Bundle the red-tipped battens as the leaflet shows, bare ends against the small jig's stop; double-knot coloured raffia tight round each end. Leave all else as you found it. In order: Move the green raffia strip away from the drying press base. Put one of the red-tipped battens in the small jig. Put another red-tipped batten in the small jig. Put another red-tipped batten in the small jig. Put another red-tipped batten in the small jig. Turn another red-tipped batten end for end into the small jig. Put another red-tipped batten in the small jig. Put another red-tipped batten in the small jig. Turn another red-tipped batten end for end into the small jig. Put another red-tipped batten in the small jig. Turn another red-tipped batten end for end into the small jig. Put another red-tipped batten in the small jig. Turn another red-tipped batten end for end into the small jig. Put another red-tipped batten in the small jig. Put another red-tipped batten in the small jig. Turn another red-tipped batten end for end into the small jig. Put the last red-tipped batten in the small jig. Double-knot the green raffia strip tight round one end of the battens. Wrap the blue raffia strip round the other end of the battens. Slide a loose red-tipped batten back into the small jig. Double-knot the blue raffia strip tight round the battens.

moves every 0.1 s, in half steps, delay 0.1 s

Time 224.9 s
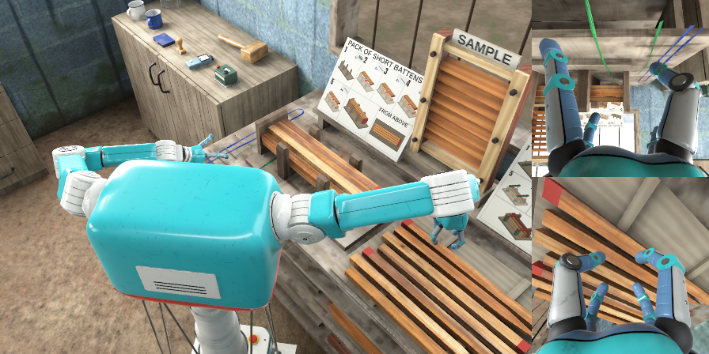C545 R617789469500600500537500407058t500465623i535500623m500535623r465500623e583689425 L435789563561564546421554528100t500557623i590500614m500443623r410500614e334743520

R580518441500570500500
R585512437500562500500
R556506459500538500500
hold
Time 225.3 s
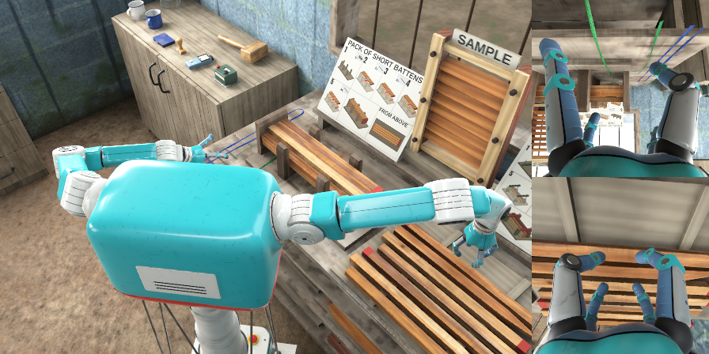C545 R634793457500600501489501401058t500465623i535500623m500535623r465500623e585695424 L435789563561564546421554528100t500557623i590500614m500443623r410500614e334743520

hold
hold
R499498498500500500500
hold
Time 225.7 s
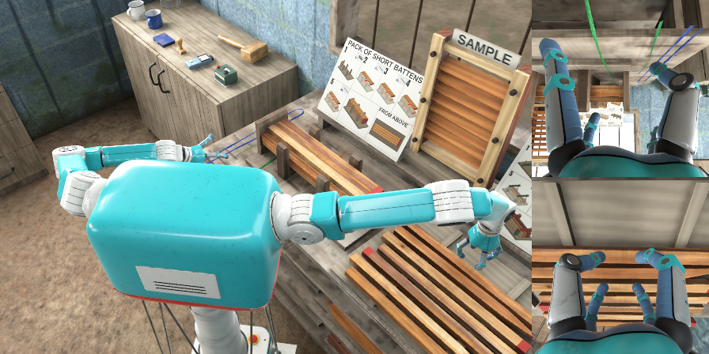C545 R634793456500600500487500401058t500465623i535500623m500535623r465500623e586696424 L435789563561564546421554528100t500557623i590500614m500443623r410500614e334743520

R499520496
R498562494500502500500
R498570494
R499538496
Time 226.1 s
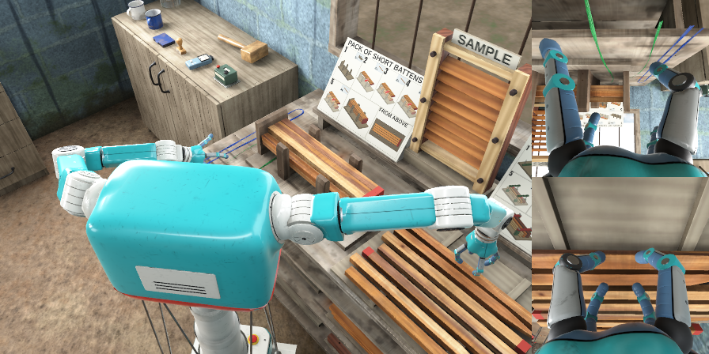C545 R634799456500600500486500401058t500465623i535500623m500535623r465500623e587701425 L435789563561564546421554528100t500557623i590500614m500443623r410500614e334743520

hold
hold
hold
R500506500500502500500
